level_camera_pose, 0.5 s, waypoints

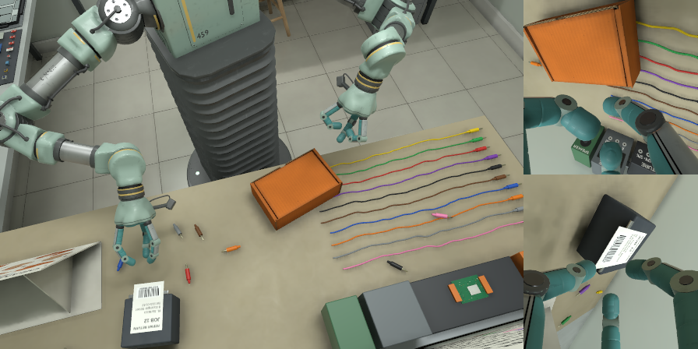R -350 816 237, 7 62 -78, 7 -79 -62, 34, tips 0 -25 147, 22 12 146, -22 13 147. L 158 749 524, -30 90 -32, 58 44 68, 9, tips 0 0 147, 16 -10 108, -16 -9 108. Base. Camera 944, -6 87 49, 100 7 0
R413704309507562422507421438034t500500500i500500500m500500500 L540687381470590468558544568009t500500500i500500500m500500500 B500500500

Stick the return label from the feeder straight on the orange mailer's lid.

R414715298510528404503404472035
